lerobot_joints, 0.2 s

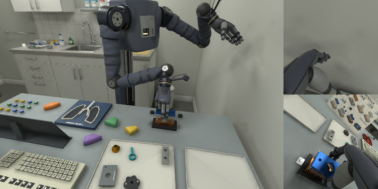R joints -3 3 -29 115 -37 -106 77, 396 -172 79, 0 0 -100, 51 -86 0, 51, tips 14 13 124, 24 78 125, 6 79 125, -11 43 56, -22 42 51. L joints 51 38 -36 134 24 -113 126, 531 183 420, 60 -45 -66, -50 -86 13, 96, tips 15 12 123, 21 -106 124, 4 -106 125, -13 -107 122, -28 -104 102. Torso joints 855. Base. Camera 758 -741 535, -60 65 -46, 73 68 0
{"right_j1.pos": -3.0, "right_j2.pos": 3.2, "right_j3.pos": -28.7, "right_j4.pos": 114.7, "right_j5.pos": -37.3, "right_j6.pos": -105.6, "right_j7.pos": 76.5, "right_grip.pos": 53, "right_thumb_x.pos": 13.8, "right_thumb_y.pos": 12.7, "right_thumb_z.pos": 124.2, "right_index_x.pos": 24.2, "right_index_y.pos": 78.4, "right_index_z.pos": 125.5, "right_middle_x.pos": 6.1, "right_middle_y.pos": 78.8, "right_middle_z.pos": 125.0, "right_ring_x.pos": -10.5, "right_ring_y.pos": 42.9, "right_ring_z.pos": 55.9, "right_little_x.pos": -22.0, "right_little_y.pos": 41.8, "right_little_z.pos": 51.1, "left_j1.pos": 50.8, "left_j2.pos": 37.9, "left_j3.pos": -36.2, "left_j4.pos": 133.8, "left_j5.pos": 24.3, "left_j6.pos": -112.9, "left_j7.pos": 125.5, "left_grip.pos": 100, "left_thumb_x.pos": 15.0, "left_thumb_y.pos": 12.0, "left_thumb_z.pos": 123.1, "left_index_x.pos": 21.1, "left_index_y.pos": -105.6, "left_index_z.pos": 124.2, "left_middle_x.pos": 4.0, "left_middle_y.pos": -106.2, "left_middle_z.pos": 125.3, "left_ring_x.pos": -12.6, "left_ring_y.pos": -106.9, "left_ring_z.pos": 121.5, "left_little_x.pos": -28.2, "left_little_y.pos": -104.4, "left_little_z.pos": 102.2, "t1.pos": 854.6, "forward.pos": 0.0, "left.pos": 0.0, "turn_left.pos": 0.0}

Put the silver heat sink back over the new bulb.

{"right_j1.pos": -3.0, "right_j2.pos": 3.2, "right_j3.pos": -28.7, "right_j4.pos": 114.9, "right_j5.pos": -37.3, "right_j6.pos": -105.6, "right_j7.pos": 76.5, "right_grip.pos": 38, "right_thumb_x.pos": 14.8, "right_thumb_y.pos": 31.0, "right_thumb_z.pos": 121.4, "right_index_x.pos": 23.4, "right_index_y.pos": 68.9, "right_index_z.pos": 124.3, "right_middle_x.pos": 6.4, "right_middle_y.pos": 70.2, "right_middle_z.pos": 123.1, "right_ring_x.pos": -10.7, "right_ring_y.pos": 43.1, "right_ring_z.pos": 55.4, "right_little_x.pos": -21.5, "right_little_y.pos": 41.9, "right_little_z.pos": 51.3, "left_j1.pos": 50.8, "left_j2.pos": 38.0, "left_j3.pos": -36.1, "left_j4.pos": 133.9, "left_j5.pos": 24.3, "left_j6.pos": -112.9, "left_j7.pos": 125.5, "left_grip.pos": 100, "left_thumb_x.pos": 15.0, "left_thumb_y.pos": 12.0, "left_thumb_z.pos": 123.1, "left_index_x.pos": 21.1, "left_index_y.pos": -105.6, "left_index_z.pos": 124.2, "left_middle_x.pos": 4.0, "left_middle_y.pos": -106.2, "left_middle_z.pos": 125.3, "left_ring_x.pos": -12.6, "left_ring_y.pos": -106.9, "left_ring_z.pos": 121.5, "left_little_x.pos": -28.2, "left_little_y.pos": -104.4, "left_little_z.pos": 102.2, "t1.pos": 854.7, "forward.pos": 0.0, "left.pos": -0.2, "turn_left.pos": 0.0}
